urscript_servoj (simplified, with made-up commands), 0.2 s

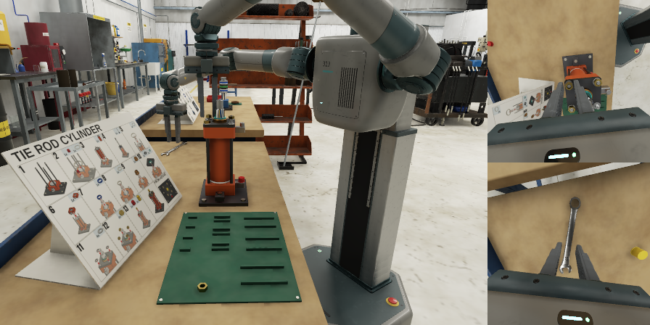R joints 108 82 -123 95 -89 74 -29, 483 -627 45, 0 0 -100, -66 76 0, 34. L joints 124 -6 -115 85 -52 69 139, 537 -142 251, 0 0 -100, -89 46 0, 25. Torso joints 638. Base. Camera 962 745 430, -50 -80 -33, -85 53 1
right: servoj([1.8780, 1.4365, -2.1466, 1.6595, -1.5528, 1.2939, -0.5060])
right: rq_move(187)
left: servoj([2.1623, -0.1009, -2.0103, 1.4900, -0.8991, 1.2043, 2.4192])
left: rq_move(205)
set_torso([0.638])
set_base([0.000, 0.000, 0.0000])

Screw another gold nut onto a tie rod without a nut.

right: servoj([1.8777, 1.4357, -2.1468, 1.6593, -1.5528, 1.2936, -0.5053])
left: servoj([2.1344, -0.0883, -1.9728, 1.4896, -0.9405, 1.2342, 2.2223])
left: rq_move(255)
set_base([0.000, 0.000, 0.0001])
